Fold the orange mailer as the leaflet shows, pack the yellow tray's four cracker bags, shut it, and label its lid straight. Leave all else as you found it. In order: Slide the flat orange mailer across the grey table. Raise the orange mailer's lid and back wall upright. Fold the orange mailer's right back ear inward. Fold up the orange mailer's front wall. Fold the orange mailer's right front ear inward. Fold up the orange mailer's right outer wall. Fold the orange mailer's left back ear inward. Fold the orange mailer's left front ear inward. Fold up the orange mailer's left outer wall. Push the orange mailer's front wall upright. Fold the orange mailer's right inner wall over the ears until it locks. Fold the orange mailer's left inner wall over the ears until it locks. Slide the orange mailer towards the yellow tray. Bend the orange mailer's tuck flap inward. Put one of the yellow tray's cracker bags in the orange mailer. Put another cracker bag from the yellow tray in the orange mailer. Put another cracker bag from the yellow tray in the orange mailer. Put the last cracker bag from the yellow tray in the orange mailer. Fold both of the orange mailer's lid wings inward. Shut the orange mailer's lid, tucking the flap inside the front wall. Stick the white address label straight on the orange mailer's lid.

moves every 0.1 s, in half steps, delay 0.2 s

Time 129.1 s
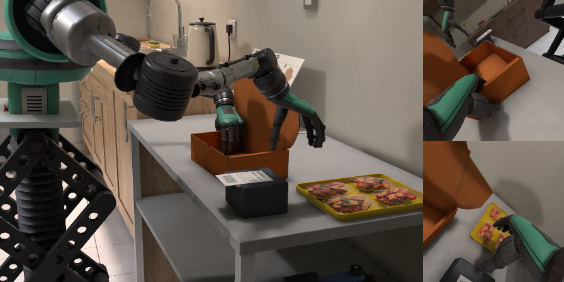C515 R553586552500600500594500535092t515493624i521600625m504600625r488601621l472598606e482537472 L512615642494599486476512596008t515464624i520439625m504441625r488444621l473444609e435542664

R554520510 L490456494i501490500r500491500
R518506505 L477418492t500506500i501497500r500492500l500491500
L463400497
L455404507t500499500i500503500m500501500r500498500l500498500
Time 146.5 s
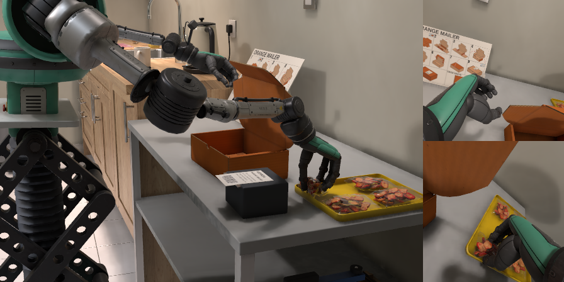C515 R568611556499600500594501533025t514508624i521547625m504547626r487547621l472549610e485547489 L518566671552564444427501432030t515475624i521431625m504431625r488430621l473428609e392520688

R504524498t502515499i500498499
R504524498t502514500
R505524498
Rt501513500i500500501
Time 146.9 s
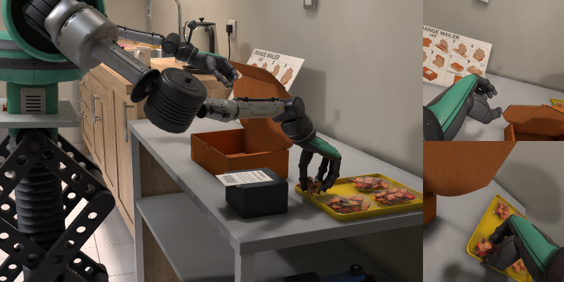C515 R567612556498600500594502533021t514509624i521544623m504545625r487547621l472549610e486547489 L518566671552564444427501432030t515475624i521431625m504431625r488430621l473428609e392520688

Rt501513500
R504524498m501500500
hold
Rt502513500i500501500
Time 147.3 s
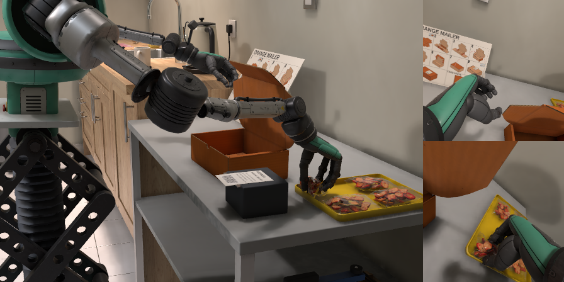C515 R568612556498600500594502533023t513507624i521545624m504545625r487547621l472549610e486547490 L518566671552564444427501432030t515475624i521431625m504431625r488430621l473428609e392520688

hold
Ri500502501m499501500
Rt502513500
hold
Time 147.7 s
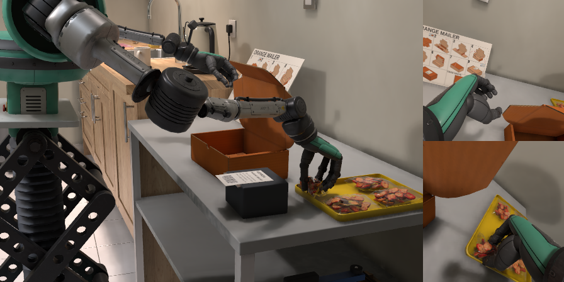C515 R568612556498600500594502533023t513506624i521543623m505546625r487547621l472549610e486547490 L518566671552564444427501432030t515475624i521431625m504431625r488430621l473428609e392520688

hold
hold
R501516498
R501510498e498498492
R501502498t502512500
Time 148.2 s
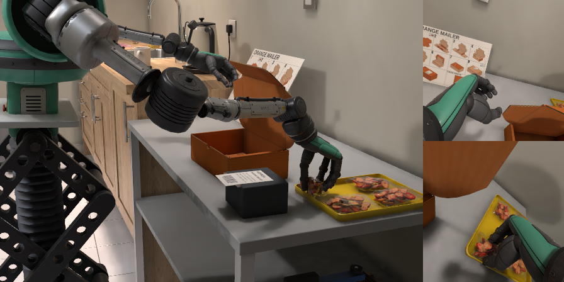C515 R568612556498600500594502533025t513507624i521546624m504547625r487547621l472549610e486547490 L518566671552564444427501432030t515475624i521431625m504431625r488430621l473428609e392520688

R500496500
R503496502
R508498502
R508498502
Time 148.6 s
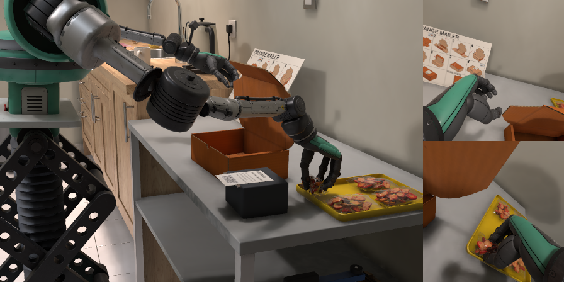C515 R568611556499600500594501533018t515515625i521547625m503547625r487547621l472549610e486546489 L519566671552564444427500432030t515475624i521431625m504431625r488430621l473428609e392520688

R505500503
R503500502
hold
Rt500503500
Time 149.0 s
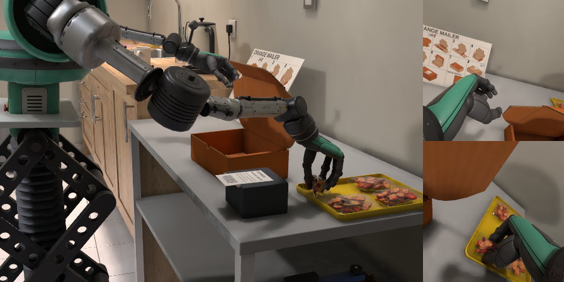C515 R570611557500600500594500533016t515516624i521547625m503547625r487547621l472549610e487546490 L519566671552564444427500432030t515475624i521431625m504431625r488430621l473428609e392520688

hold
hold
hold
hold
R498500499t500503500
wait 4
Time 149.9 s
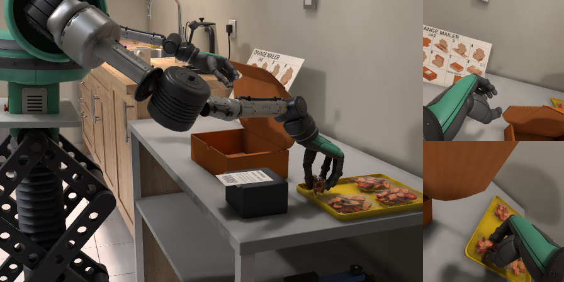C515 R570611557500600500594500533015t515517625i521547625m503547625r487547621l472549610e486546490 L519566671552564444427500432030t515475624i521431625m504431625r488430621l473428609e392520688

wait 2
R500486500
R500468500
R500444500
R497426501
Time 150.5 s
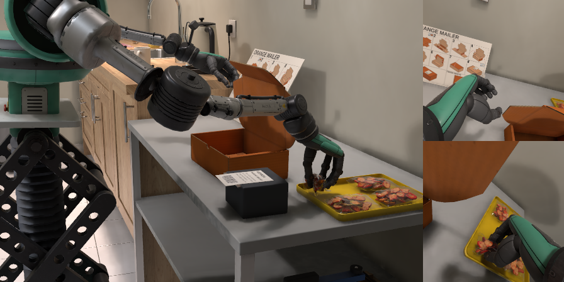C515 R570609557500600500595500533015t515518625i521547625m503547625r487547621l472549610e487546490 L519566671552564444427500432030t515475624i521431625m504431625r488430621l473428609e392520688

R500416500
R500422500
R500452500
R500482500
